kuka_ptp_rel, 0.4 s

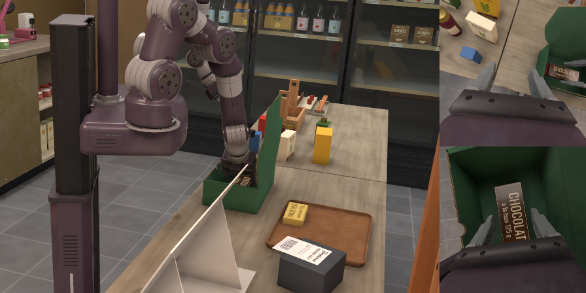R joints -39 19 89 57 132 19 22, 335 106 864, 20 48 -85, 93 -38 0, 74. L joints 56 29 18 132 108 40 1, 341 366 1018, 62 -17 -77, -26 -96 0, 70. Torso joints 816. Base. Camera 65 -1439 1510, 12 94 -32, 99 -11 6

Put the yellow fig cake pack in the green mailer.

R: PTP_REL {A1 0.23, A2 -11.86, A3 -3.04, A4 14.49, A5 -1.30, A6 -0.27, A7 1.15}
R: GRIP(77.2)
L: PTP_REL {A1 0.01, A2 -0.50, A3 1.93, A4 -1.19, A5 0.28, A6 0.08, A7 -0.38}
SET_torso({t1 3.1})
